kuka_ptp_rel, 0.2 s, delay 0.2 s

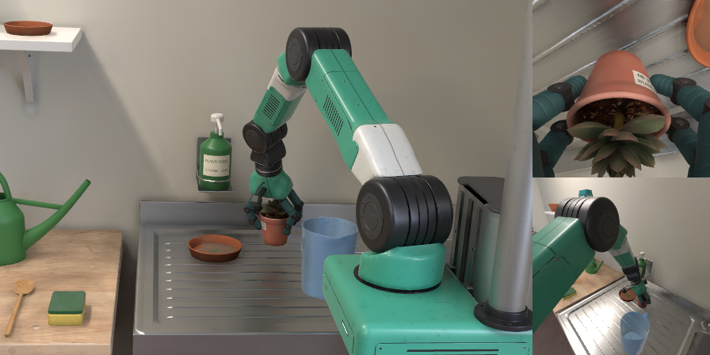R joints 74 55 84 -32 30 -19, 169 -628 87, -18 -33 -93, 88 -48 0, 51, tips 19 -36 146, 18 31 146, -18 34 146, -18 -37 146. Torso joints 930. Camera 450 1277 752, -13 -95 -28, -99 12 5

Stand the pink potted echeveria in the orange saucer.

PTP_REL {A1 -2.54, A2 1.69, A3 -4.12, A4 2.38, A5 1.87, A6 -3.26}
GRIP(36.6)
